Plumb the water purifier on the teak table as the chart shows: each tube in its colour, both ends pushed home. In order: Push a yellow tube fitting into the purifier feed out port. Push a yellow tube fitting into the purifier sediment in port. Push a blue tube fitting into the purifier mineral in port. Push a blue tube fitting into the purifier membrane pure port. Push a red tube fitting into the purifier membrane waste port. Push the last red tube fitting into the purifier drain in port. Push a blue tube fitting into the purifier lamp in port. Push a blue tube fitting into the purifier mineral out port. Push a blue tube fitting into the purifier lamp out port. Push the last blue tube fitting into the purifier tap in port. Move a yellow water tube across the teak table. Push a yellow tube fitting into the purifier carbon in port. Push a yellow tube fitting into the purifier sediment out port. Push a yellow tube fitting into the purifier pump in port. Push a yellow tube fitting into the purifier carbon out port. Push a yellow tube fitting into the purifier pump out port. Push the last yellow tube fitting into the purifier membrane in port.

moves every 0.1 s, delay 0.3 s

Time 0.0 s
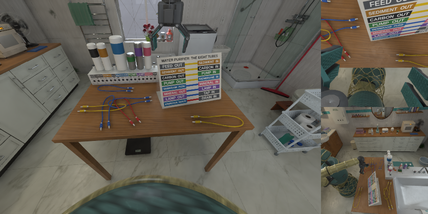C543 R506538374499600500598501480112e584468284 E512543

hold
R500499500
R500497500e500497500
R500493500e500493500
R499489500e500489500
R499486500e500486500
R500484500e500482500
R500481500e500480500
R500477499e500479500
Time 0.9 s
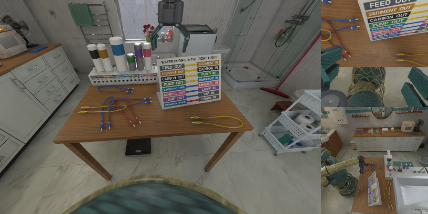C543 R506538374499600500598501480112e584467284 E512543

R499474499e499479499
R500476500e499479499
R500478500e499479500
R500480500e500479500
R499478500e500479500
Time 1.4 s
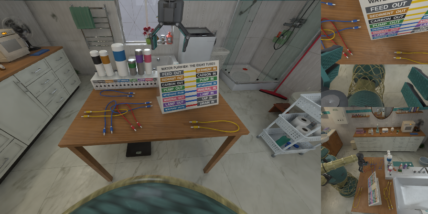C543 R506537374499600500598501480112e584466283 E512543

R499478500e500479500
R500480500e500479500
R500481500e500480500
R500480500e500480500
R500479500e500480500
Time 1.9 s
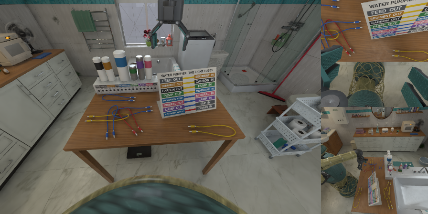C543 R506537374499600500598501480112e584466283 E512543

R500479500e500480500
R499480500e500480500
R499481499e500480500
R500481499e500480500
R500480500e501480500
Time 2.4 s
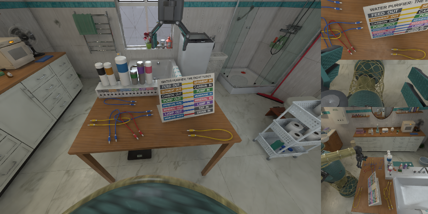C543 R506536374499600500598501480112e584466283 E512543

R500478500e500479500
R500479500e500479500
R499480500e500480501
R499479500e500480500
R500479500e500480500
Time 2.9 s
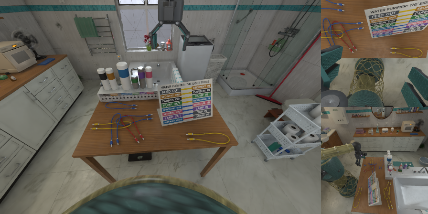C543 R506537374499600500598501480112e584466283 E512543

R500481500e500480500
R500480500e500479500
R500478500e500479500
R499479500e500479500
R499480499e500479500
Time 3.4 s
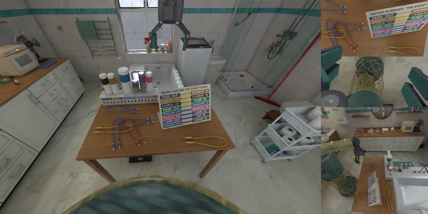C543 R506537374499600500598501480112e584466283 E512543

R500479500e500479500
R500479500e500479500
R500478500e500479500
R500480500e500479500
R499480500e500479500
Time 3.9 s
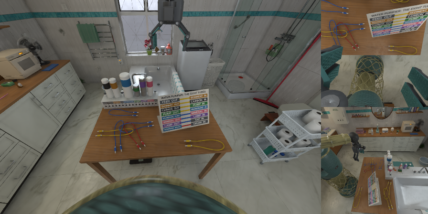C543 R506537374499600500598501480112e584466283 E512543

R499479500e500479500
R500478500e500479500
R500479499e500479500
R500481499e501479500
R500483500e501480501
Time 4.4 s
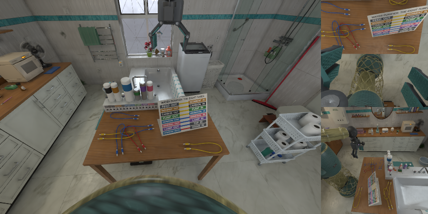C543 R506537374499600500598501480112e584466283 E512543

R500486500e501482502
R499490500e500487501
R499493500e500493500
hold
hold
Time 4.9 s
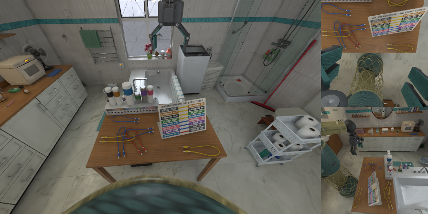C543 R506539374499600500598501480112e584467284 E512543

hold
hold
B500500501
B501500508
B503500520
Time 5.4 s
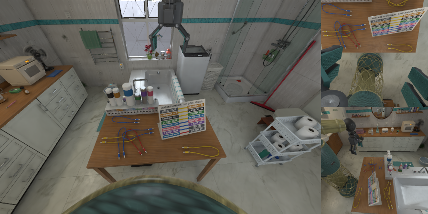C543 R506538374499600500598501480112e584468284 E512543

B505500532
R497501502 B507500544
B508500554
B509501562
R498499500 B510501569
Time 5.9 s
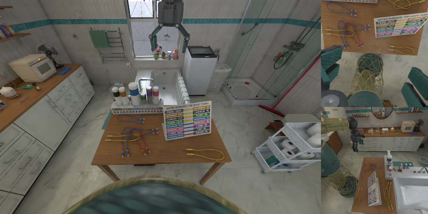C543 R506538374499600500598501480112e584468284 E512543

B511501574
B512501576
B512501576
B511501574
B511501570
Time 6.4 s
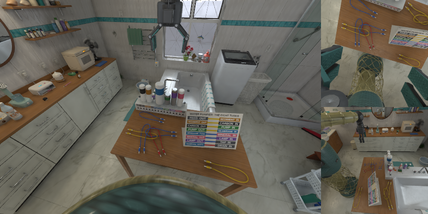C543 R506538374499600500598501480112e584468284 E512543

B510501564
B509501557
B507500547
R501499499 B506500536
B504500525
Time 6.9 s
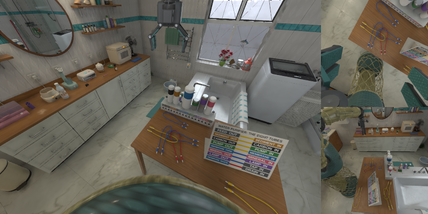C543 R506538374499600500598500480112e584468284 E512543

R502499498 B502500513
hold
hold
hold
hold
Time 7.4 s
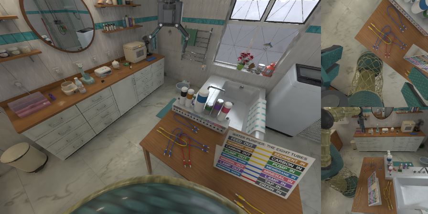C543 R506538374499600500598500480112e584468283 E512543

hold
E488504
E461511
E429520
E405527
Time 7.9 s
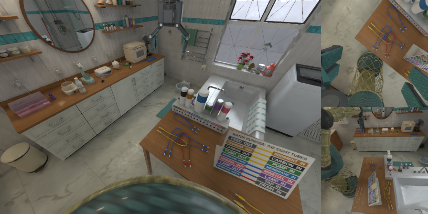C544 R505538374499600500598501481112e584467284 E512543

E401529
E418524
hold
hold
hold
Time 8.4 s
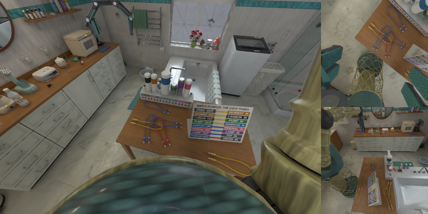C551 R442536364499600499597501524112e552465316 E487551

hold
hold
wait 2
R501511499500494500497
R502524498500486500500
R504537497500478500493e509514521
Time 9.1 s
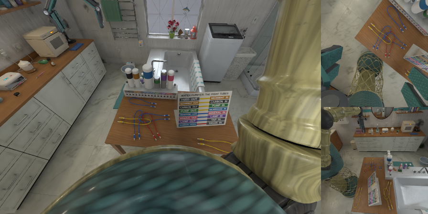C552 R432535359499600499595501532112e545464321 E482552

R506546496500473500489e511518527
R507554496500469500500e510522531
R506558495500466500493e508526533
R506559494500465500500e507529533
R506559494500465501494e506530532
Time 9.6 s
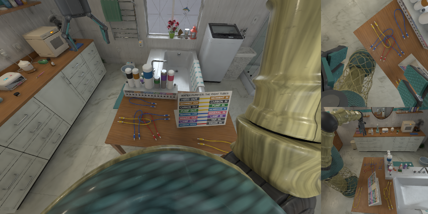C552 R434553358500600500577500564098e549472332 E482552

R507559494500465501500e504531532
R508560494500465500493e502533531
R507560495500466500500e500534530
R506559494500466501494e499536529
R506559494500465501500e498536527
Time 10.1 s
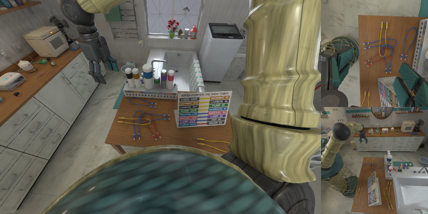C552 R438586355499600500520500598082e551489350 E482552

R507560494500465500494e496537525
R507559494500466500500e495538524
R507559494500465500494e495540523
R507559495500465501500e493539520
R507560494499465501493e493540519
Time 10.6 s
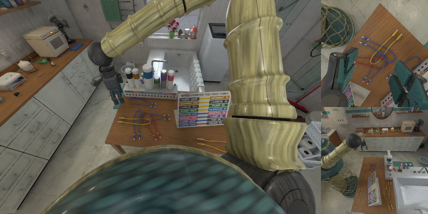C552 R441619352499600499455500590067e548510365 E482552

R507559494499466500500e491540517
R507559494500466500494e490540515
R507559494500465500500e488539513
R507559494500465500494e488540512
R507559494500465500500e487539510
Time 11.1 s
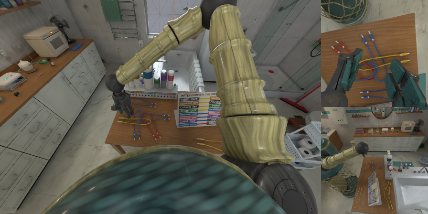C552 R445652349500600497410501543050e543532375 E482552

R507558494500467501497e485537507
R506555496500473500500e486535506
R504549497500481500500e486533504
R502538498500489500500e490525503
R501525499
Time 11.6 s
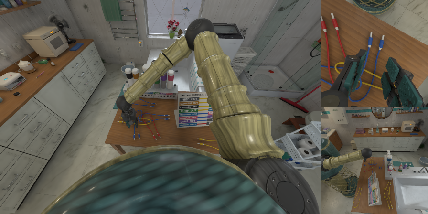C552 R449684346501600497402500480038e536553380 E482552

R500512500500499501500
hold
hold
hold
hold
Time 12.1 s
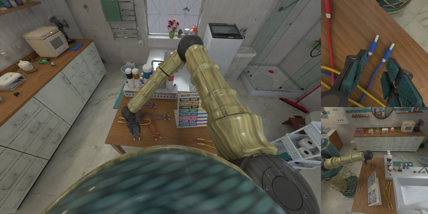C552 R450700345501600496406500466038e532562381 E482552

hold
R503507499500503500496
R506514498500506500492
R506517498500508500500e501514501
R505517498500507500500e501515501
R504519498500504500500e500516501
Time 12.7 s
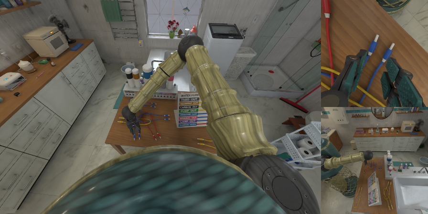C552 R451702345501600496405500469032e532564381 E482552

R501519499e496516500
R500514499
R500506500
R501505500
R500504500500500499470
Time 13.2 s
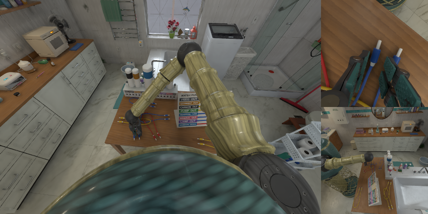C552 R452711344501600496403500477030e532570381 E482552

R500504500
hold
hold
hold
hold
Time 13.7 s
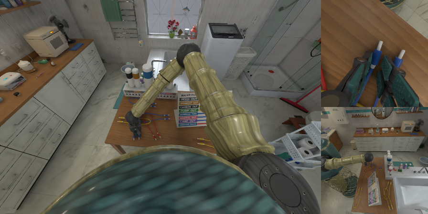C552 R453711344500600497403500477013e532570381 E482552

R500490496
R497480495e502485500
R484474502e497485499
R472476513500503500500e491489498
R466486525500515500500e488497498
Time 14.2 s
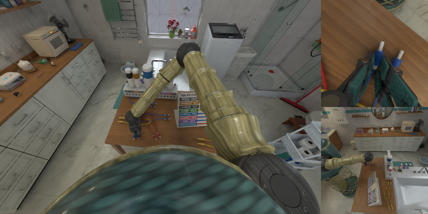C552 R452708343501600497403500477012e532568381 E482552

R466495532500527500500e487506498
R472500530500533500500e491508499
R480500526501535501500e496509500
R484499523501536501500e498504500
R486500521501536501500e494503499
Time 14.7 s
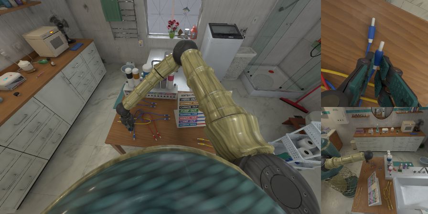C552 R436701356501600496401501511012e526567380 E482552

R487500521501536500500e495502499
R490499521501536500500e498504500
R493500521501537501500
R495499521501537501500
R497500520500536500500e500501500
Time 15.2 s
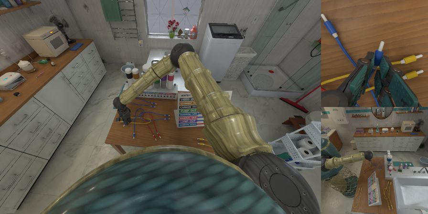C552 R428702368498600497431501572012e524571380 E482552

R498499521500536500500e501500500
R501499521501536500500e502498500
R504499520501536500500e502496500
R505499519501535500500e501496500
R504503518501534500500e501500500
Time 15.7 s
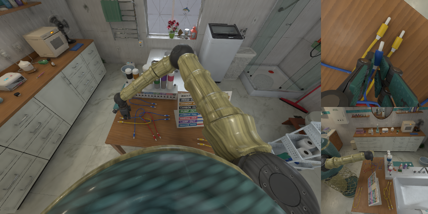C552 R427701379497600499493500600012e524570380 E482552

R504510517500531500500
R504517515500526500500
R503521509501516500500
R501520503501507500500e496514500
R500515500
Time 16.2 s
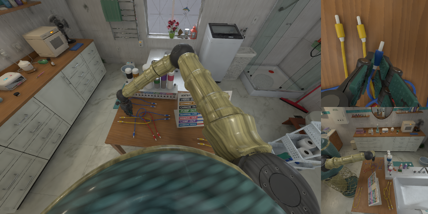C552 R429705389497600501551500586012e523572380 E482552

R500507499500500500529
hold
hold
R499503499
R498501499
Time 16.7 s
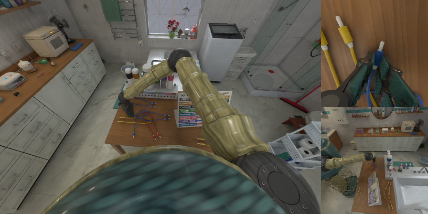C552 R429711390498600502556500583025e522576380 E482552

R499492500
R500482501
R502477502
R502479501e509486501
R501488501
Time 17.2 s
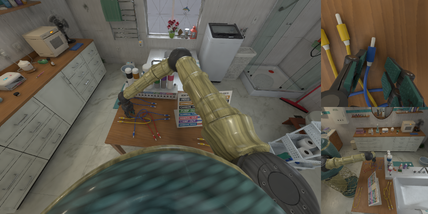C552 R429707390498600502556500583041e523573379 E482552

R500496501
hold
hold
hold
hold
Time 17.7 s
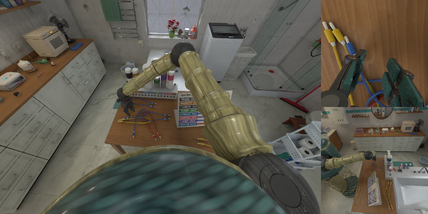C552 R430701391497600502556500583042e525569380 E482552

R501498495500496500500
R501495488500492500496
R502491482500487500500
R503489477499483499496e506492501
R503488475499482499500
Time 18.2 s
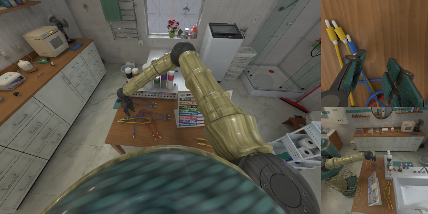C552 R430700388497600502551500586039e525567380 E482552

R502490474500481499500
R502496474500481499500
R502502475499482499500e501501500
R502512483499488500500
R502518492500494500497
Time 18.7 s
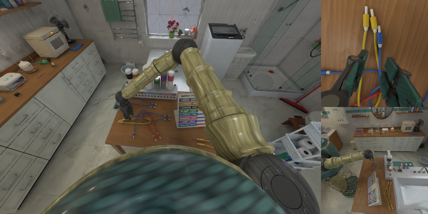C552 R432697375498600501519499598035e526564380 E482552

R500513497
hold
hold
hold
hold
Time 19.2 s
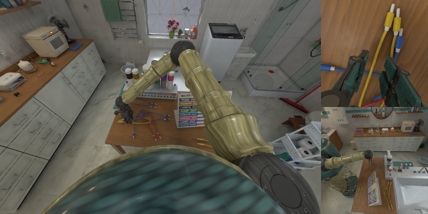C552 R432702370498600500507500600032e524567380 E482552

hold
hold
hold
hold
R501510501500500500486
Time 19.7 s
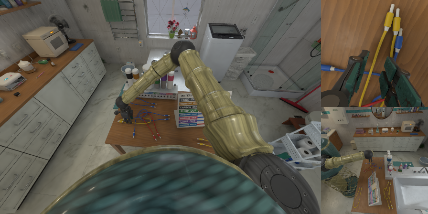C552 R432702370498600500507500600032e525567380 E482552

R500519502
R500523501e496518500
R500520500e498516500
R500513500
R500506499
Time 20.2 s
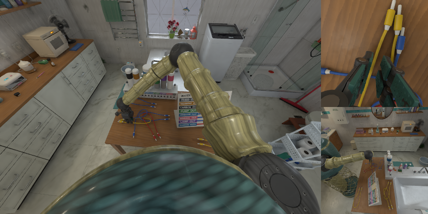C552 R433709371498600500507500600018e523571380 E482552

hold
hold
R500501500500500500482
hold
hold
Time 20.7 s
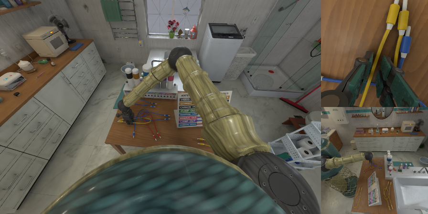C552 R433712371498600501507500600018e522573380 E482552

hold
R499499499
R500493497500497500500
R500488493500494500500
R500491487500491500500
